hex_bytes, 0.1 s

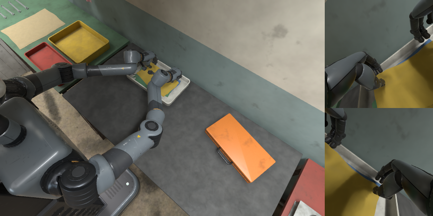R 75 927 717, 15 97 16, 64 -22 74, 20, tips 17 29 124, 25 66 124, 6 66 125, -13 40 66. L -62 921 829, 15 98 16, -65 22 -73, 20, tips 16 -28 124, 25 -64 125, 6 -65 125, -13 -40 66. Base. Camera 977, 0 88 48, 100 0 0

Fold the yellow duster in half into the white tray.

7FE80C803800800800CD68008008007FC7F17FF8008008008008008008067E8809800800800CEB800800800800800800800800800800800800800800800
